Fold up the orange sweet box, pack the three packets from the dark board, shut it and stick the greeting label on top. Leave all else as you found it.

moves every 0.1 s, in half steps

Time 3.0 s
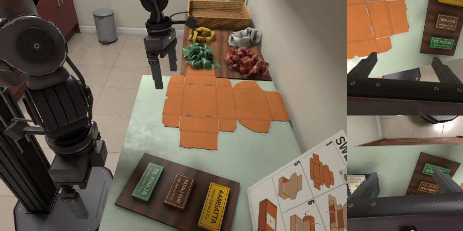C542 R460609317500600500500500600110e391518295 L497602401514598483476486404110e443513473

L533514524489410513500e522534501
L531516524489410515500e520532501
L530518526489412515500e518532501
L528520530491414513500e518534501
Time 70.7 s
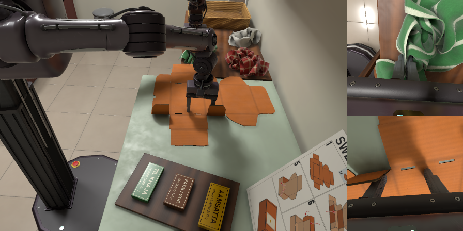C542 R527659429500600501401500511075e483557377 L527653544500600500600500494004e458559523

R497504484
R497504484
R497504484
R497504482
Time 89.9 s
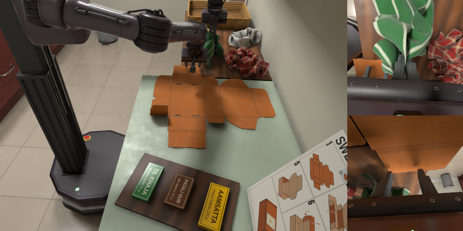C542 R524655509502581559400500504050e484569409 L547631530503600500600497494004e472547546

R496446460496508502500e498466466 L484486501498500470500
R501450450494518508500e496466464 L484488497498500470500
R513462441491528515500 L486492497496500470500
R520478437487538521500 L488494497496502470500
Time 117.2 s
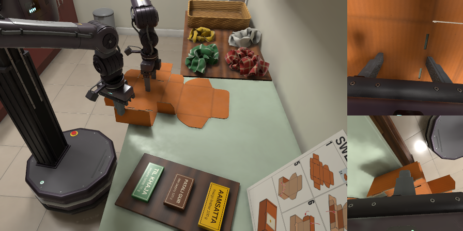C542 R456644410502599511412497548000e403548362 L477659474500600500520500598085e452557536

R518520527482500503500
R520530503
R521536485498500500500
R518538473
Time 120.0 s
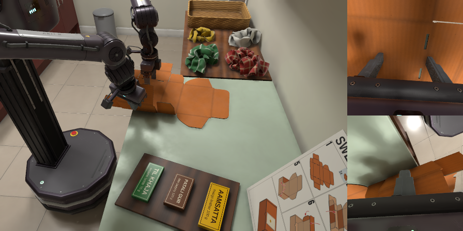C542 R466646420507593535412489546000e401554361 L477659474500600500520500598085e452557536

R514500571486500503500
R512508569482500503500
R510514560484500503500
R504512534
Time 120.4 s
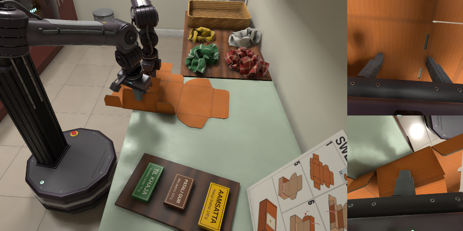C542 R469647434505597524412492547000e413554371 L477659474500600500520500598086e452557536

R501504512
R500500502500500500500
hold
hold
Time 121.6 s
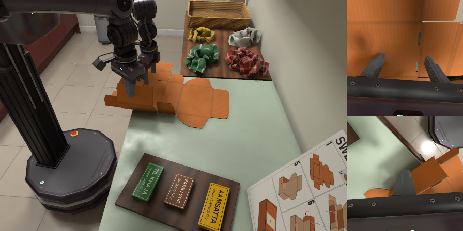C542 R466627413500600501428500569000e408535371 L476651476500600500527500596080e452552540

R508450566498570500540e527452554 L473482554500550500460
R513476577500570500540e538476560 L473496554500554500460
R517492583500570502540e544498560 L475500552500554500460
R515502585500570500540e544504564 L475500552500554500460
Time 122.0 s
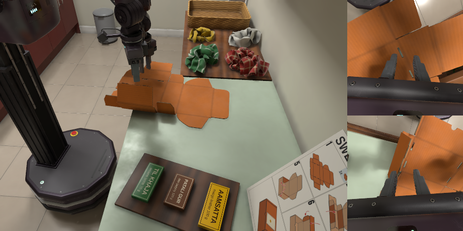C542 R469620432499600500480500598039e415529383 L469649489500600500567500574024e450547551

R513516583500568500540e542508566 L473500550500554500469
R511530578500562500529e540524560 L471500552500554500500
R505568550500540500500e536554538 L471500552500554500500
R501604520502518498500 L473500550500554500500
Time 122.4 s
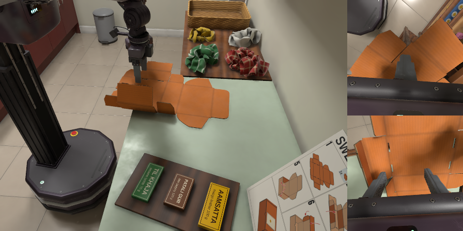C542 R471629445499600499516501599075e424534394 L464649499500600500589500545000e446544561

R500620502 L473500550502554500500
R498618496 L475498546502550500500
R498596496 L484498527500530500500
R498570498e508554508 L492500508500510500500
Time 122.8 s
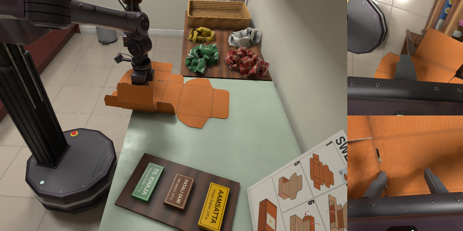C542 R471655446499600500519500598075e427549396 L459649508500600500599500513000e441543570

R498544498e504540504 L496500500
R496526496e504526504
Le502504496
Re502508506
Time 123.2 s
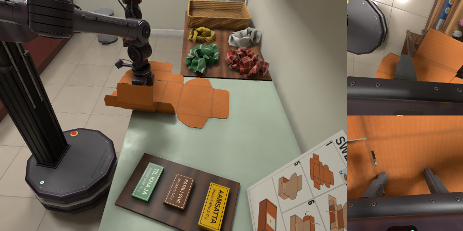C542 R471659446500600500518500598075e428555396 L459650508500600500599500512000e442542569

hold
hold
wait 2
L500500498
hold
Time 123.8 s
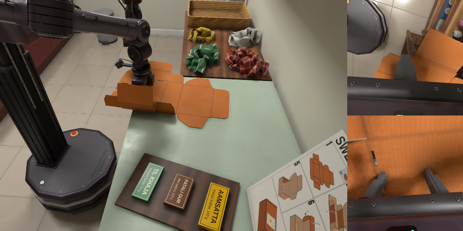C542 R471659446500600500518500598075e428555396 L459649508500600500599500512000e441543569

hold
L498500498
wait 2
R496514498 L500520500482500503500
R496520498 L500542502468500506500e466556564
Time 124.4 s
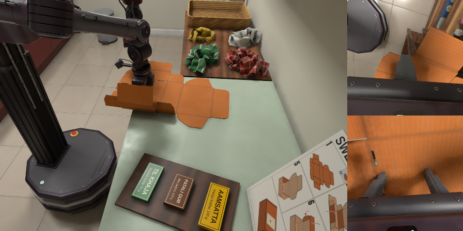C542 R471659446500600500518500598075e428555397 L460650508500600498599500512000e440544572

L500546504472500506500
L502540500482500503500
R496520496500500502500 L502532492490500503500
L497526490
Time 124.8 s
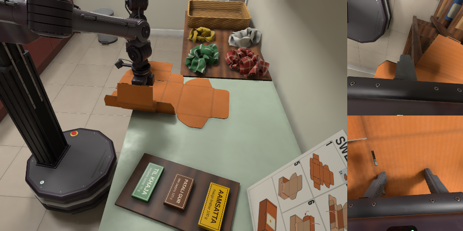C542 R471659446500600500518500598075e428555396 L459660508496598481599506512000e436553579

L497516488
L497504488
L497498486
L497498486
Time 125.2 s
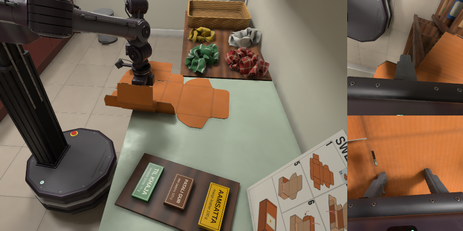C542 R471659446500600500518500598075e428555397 L459663506496598480599507512000e437554577

L497490488
L497480488
L497474486
L497472484
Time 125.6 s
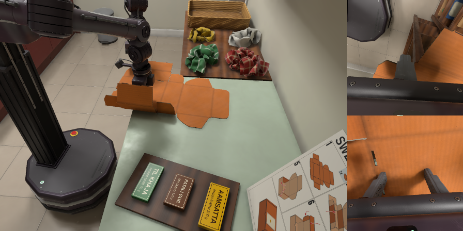C542 R471659446500600500518500598075e428555396 L459660506496598481599507512000e437553577

L497468478498500500500
L494466474
L494468468496500500500
L494470462
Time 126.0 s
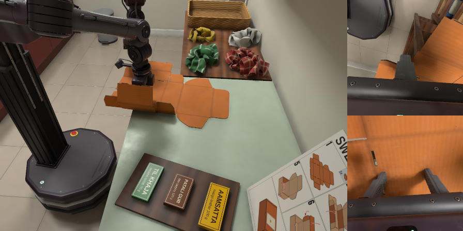C542 R471659446500600500518500598075e428555396 L458652502496598480599507512000e437551577

L493472452e517482475
L491476444502500500500e527482454
L488490435508500498500
L486508429510500497500
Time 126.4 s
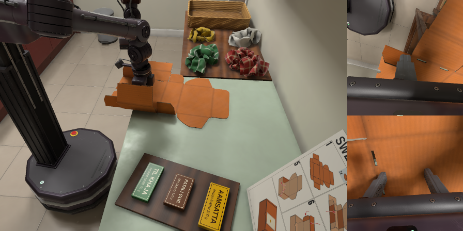C542 R471659446500600500518500598075e428555397 L456648490497598482599506512000e443548568

L486528435508500500500
L491534450
L500500498504500500500
L510454541506500498500
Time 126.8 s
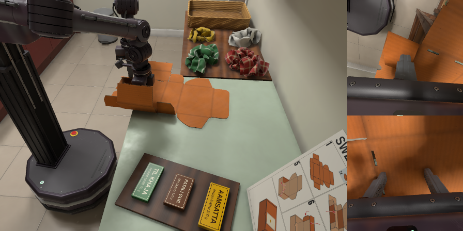C542 R471659446500600500518500598075e428555397 L454652482497599487599505512000e448550557

L522432567516500497500e482446531
L538436570522500497500
L573468550
L606502534498500500500
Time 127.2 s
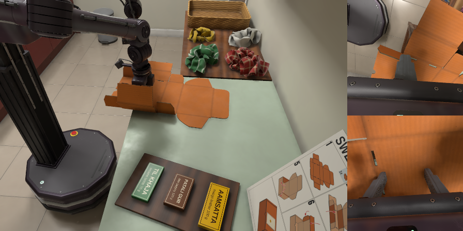C542 R471659446500600500518500598075e428556397 L464640495499600497599501513000e445541562

L620520527490500503500
L620526523488500503500e511516481
L605536516488500501500
L593546507488500501500
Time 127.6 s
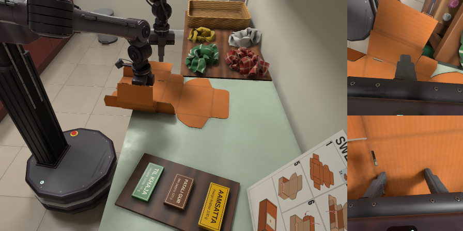C542 R471659446500600500518500598075e428555397 L487645500497599490599504513000e447545559

L582558503486500501500
L570558500486500501500
L540536498
hold
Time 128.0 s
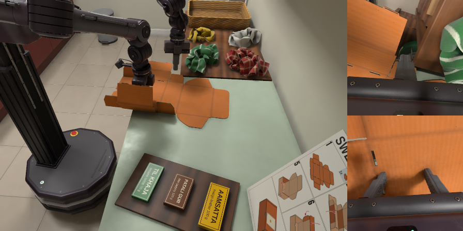C542 R471659446500600500518500598075e428555396 L503656501495598480599507512000e450554552

L500500498
hold
L500502498
L500512494
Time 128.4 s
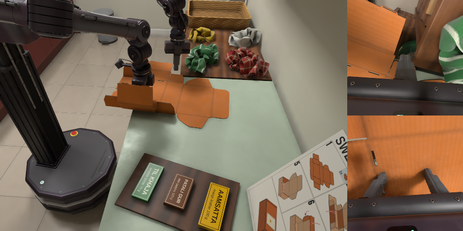C542 R471659446500600500518500598075e428555397 L504657501496598480599506512000e450554552

L500522492
L502526492498498500500
L502526492
L499516490
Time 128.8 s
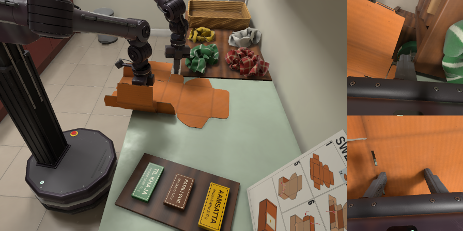C542 R471659446500600500518500598075e428555397 L504662500496598479599507513000e451558549

L497504486
L497500486
L497498488
L497490488
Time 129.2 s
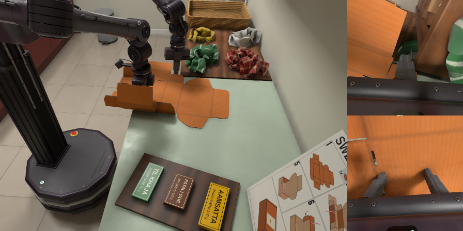C542 R471659446500600500518500598075e428555396 L504663498496598479599507513000e451559548

L497482488
L495476486
L495472484
L495468480e504480496
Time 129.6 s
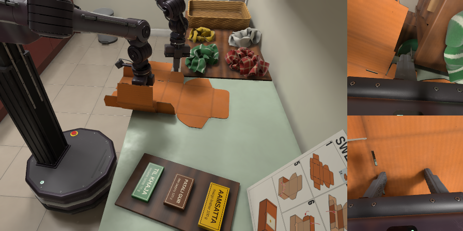C542 R471659446500600500518500598075e428555396 L504658497496598480599506513000e451556549

L494468474e504482492
L492468468498502500500e501484490
L492470462496502500500
L489474451498500500500
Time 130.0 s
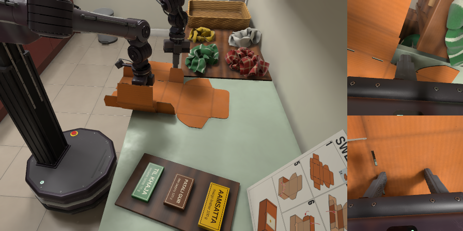C542 R471659446500600500518500598075e428555396 L503651492496598479599506512000e451552548

L489478445502500500500
L486490433508500500500
L486508427510500497500
L486530435508500500500
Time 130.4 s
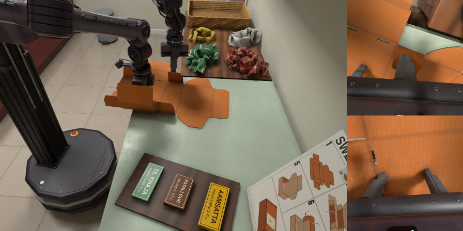C542 R471659446500600500518500598075e428555397 L501649478497599483599505513000e452551538

L489536453
L498502496504500500500
L508458540506500498500
L512434565516500495500e495444522
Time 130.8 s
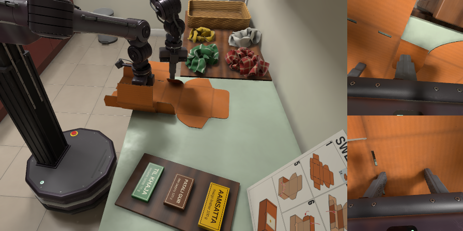C542 R471659446500600500518500598075e428555397 L500649476498599487599504513000e452551534

L506434576522500495500
L491460589
L476492606502500502500
L469508614496500502500
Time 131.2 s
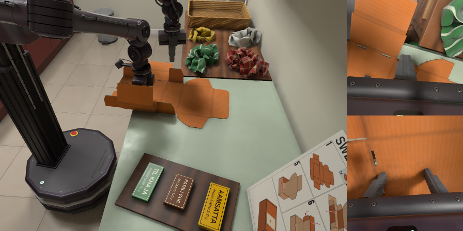C542 R471659446500600500518500598075e428555397 L498640496500600496599501513000e450543548

L464512610492500502500
L464520602490500503500e458504603
L463534594486500503500e455516591
L464562572482502505500e460548576
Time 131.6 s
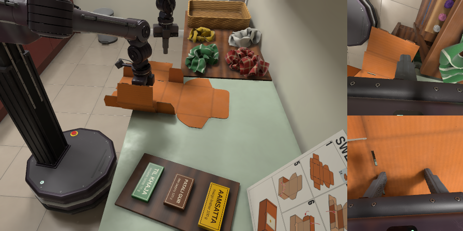C542 R471659446500600500518500598075e428555396 L492644517499599490599503513000e440544571

L467582548482500505500
L479558523488500503500
L494518504496500500500
hold
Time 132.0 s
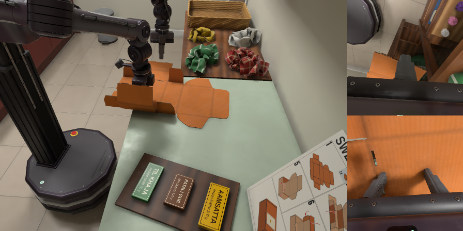C542 R471659446500600500518500598075e428555396 L486657526496598479599507512000e436552579

hold
hold
hold
L500512498
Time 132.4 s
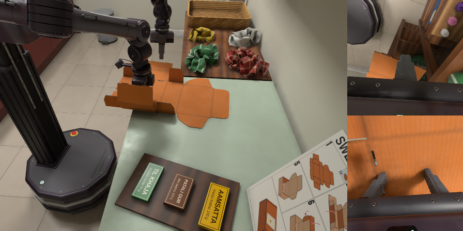C542 R471659446500600500518500598075e428555397 L486656526496598479599506513000e436552579

L498524496
L498528496
L500526494
L497516490
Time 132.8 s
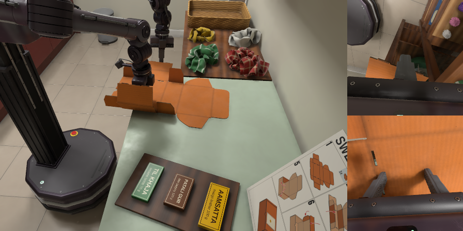C542 R471659446500600500518500598075e428555397 L486662525496598479599507512000e437555578

L497504488
L497498486
L497498486
L497490488
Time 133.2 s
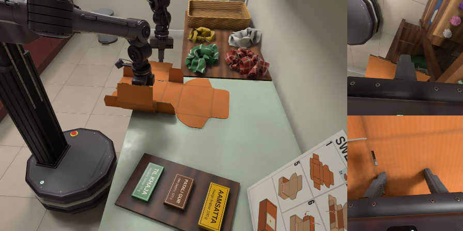C542 R471659446500600500518500598075e428555396 L485662524496598480599506513000e438555577

L497482488
L497476486
L497472484
L495470480
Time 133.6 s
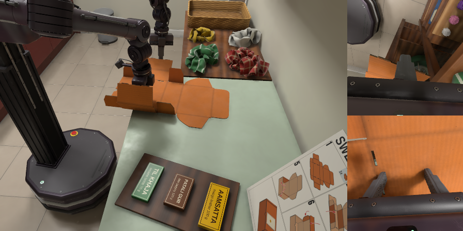C542 R471659446500600500518500598075e428555396 L485657523497598480599506513000e437553578

L495468476
L494468474
L494468470
L492468462e506484492
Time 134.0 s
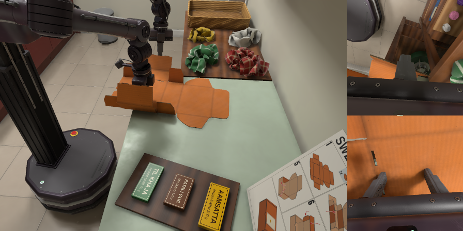C542 R471659446500600500518500598075e428555396 L485650519496598480599506513000e437551578

L491468454e511482481
L489474445508500500500
L488480439518500497500
L488490437526500494500
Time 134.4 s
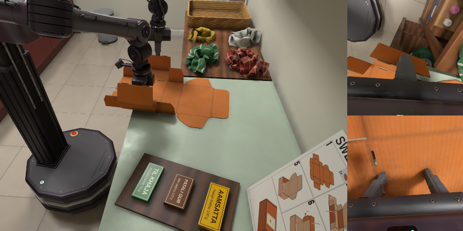C542 R471659446500600500518500598075e428555396 L482645507498599489599504513000e441547571

L489502443528500494500
L494520468520500497500
L500536500
L503544524
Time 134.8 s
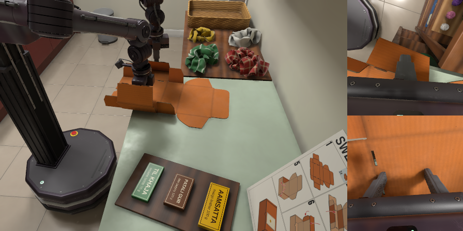C542 R471659446500600500518500598075e428555397 L482649502500600501599500513000e447547559

L504546532
L504544526
L503540514e502516498
L502524506
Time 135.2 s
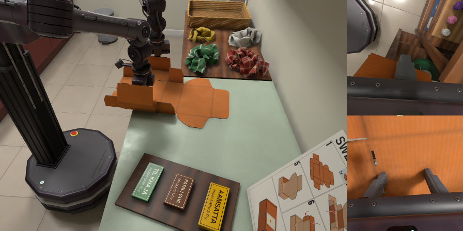C542 R471659446500600500518500598075e428555396 L483659508500600500599500513000e447552561

hold
hold
hold
L498500494
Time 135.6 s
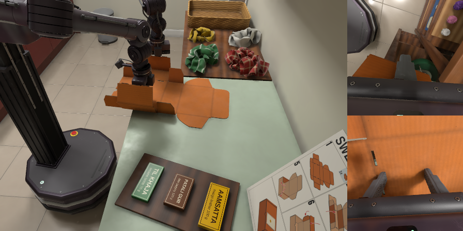C542 R471659446500600500518500598075e428555397 L483659508500600500599500513000e447552561

L497502490500502500500
L497504488
L497502488
L497492490496500500500
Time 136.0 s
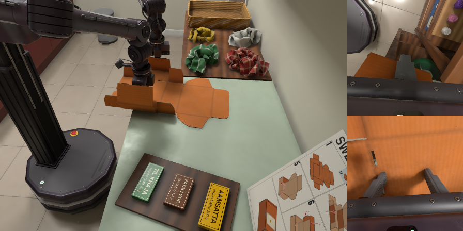C542 R471659446500600500518500598075e428555396 L482659507500600500599500513000e447552560

L497484490492500500500
L497476488486500503500
L495472486478500505500
L495468480468500506500
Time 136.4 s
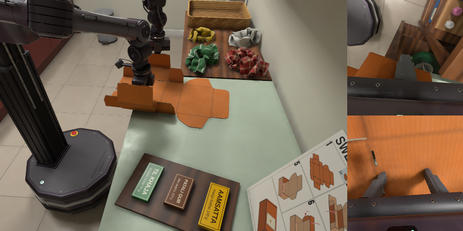C542 R471659446500600500518500598075e428555396 L482655506498600491599503513000e445551566

L494464474462500506500
L492462464464502506500
L489464453470502506500
L486476437e506498492
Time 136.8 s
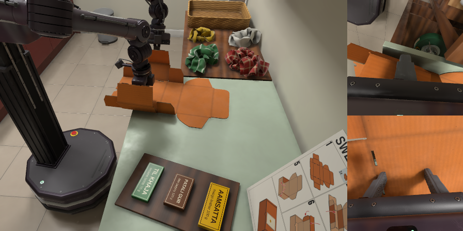C542 R471659446500600500518500598075e428555396 L481646499494594465599510511000e439552575

L486488427500500500500e524492463
L486494425514500497500
L488502433522500497500
L492504460516498497500
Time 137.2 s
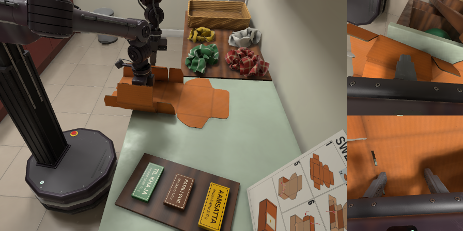C542 R471659446500600500518500598075e428555396 L478646484495597475599508511000e446550562

L497502486
L500500498500500500500
hold
hold
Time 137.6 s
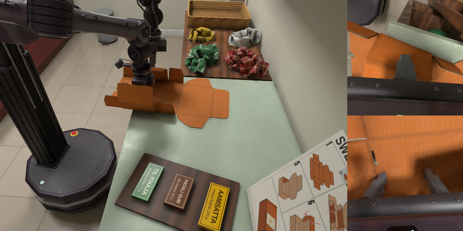C542 R471659446500600500518500598075e428555396 L478646484496597476599507512000e447550560

L506494540514500497500
R496516498 L511490580526502496500
R498494506500492500500 L489496587522508495500e486476527
R499468518500480500500 L457504579514518495500e477480543
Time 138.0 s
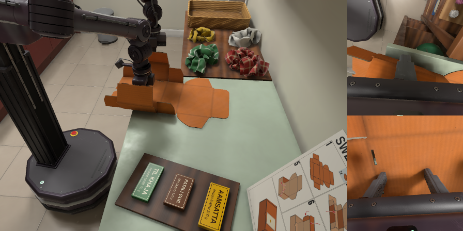C542 R472658447499600500514500599075e428555397 L477645499498599490600503508000e445546564

R502456542500456500500 L420502563506528496500
R505462558500434498500e513466553 L393496548498534496500
R505478558506426496500e509470544 L384502531496530498500
R507490548512426493500 L385512513498522500500
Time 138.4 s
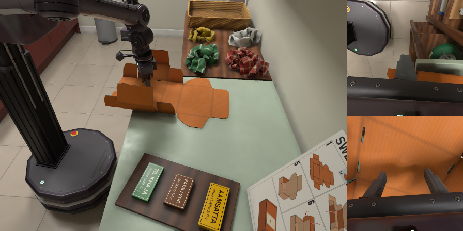C542 R473651459501600503465497594075e430548405 L454646509498599489599500485000e436545578

R508498538514426491500 L399522478500512500500
R508500534515426489510 L415530447e534510462
R506502534517428487500 L456528430
R504504532521430483500 L492518428
